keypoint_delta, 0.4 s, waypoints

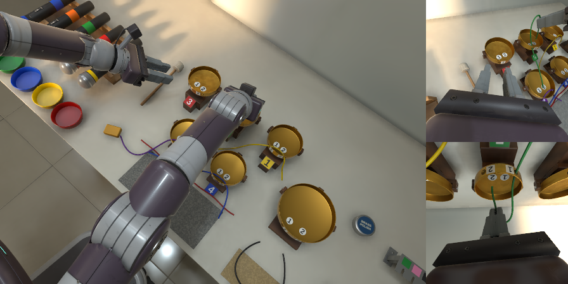R 160 609 398, 40 69 60, -87 9 49, 3. L -73 620 473, 80 57 20, 25 -1 -97, 30. Camera 749, 9 91 40, 100 -10 0

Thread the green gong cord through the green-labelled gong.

R497490484491511493499510488 L500500500
